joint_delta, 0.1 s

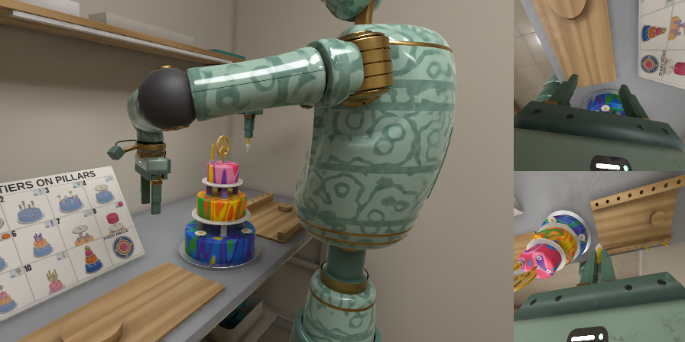R joints 76 64 -66 122 134 -128 118, 374 -290 1172, 0 0 -100, -27 -96 0, 8. L joints 78 33 -91 89 107 -98 -43, 485 168 1031, 1 2 -100, 76 -65 0, 76. Torso joints 474. Base. Camera 53 824 1292, 24 -95 -21, -96 -26 6

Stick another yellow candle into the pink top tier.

R578412457463547470581492 L500500500500500501499500 B500500500
